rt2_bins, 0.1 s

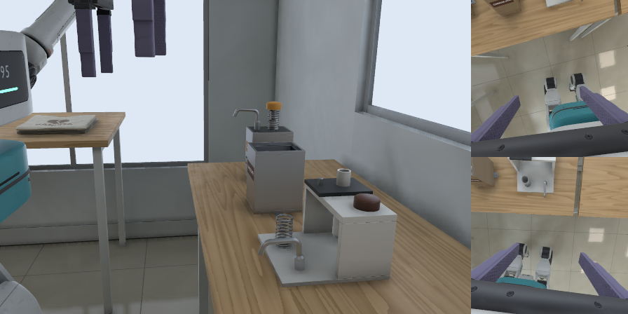R 420 -125 1157, 0 0 -100, 0 -100 0, 128. L 278 121 1114, 0 0 -100, 0 -100 0, 128. Base. Camera 504 -753 1159, 6 97 -25, 100 -6 2

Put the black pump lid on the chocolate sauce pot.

0 128 128 128 128 128 128 0 128 128 128 128 128 128 0 143 128 122
